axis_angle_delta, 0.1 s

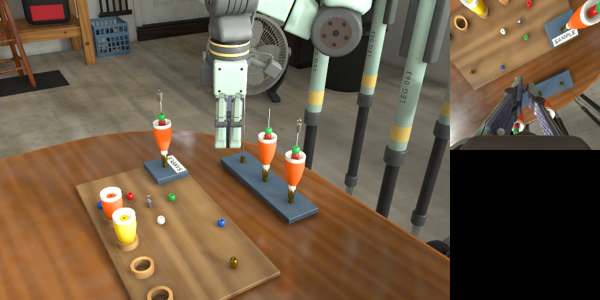R 602 96 907, 1 -1 -100, -55 -83 0, 9. Base. Camera 1004 630 1258, -52 -70 -49, -80 59 1

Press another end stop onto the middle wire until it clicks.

position: -1.6 0.0 1.9; rotation: 0.03 0.04 -1.00 9.0; gripper: 0.0
base: 0.0 0.0 0.0
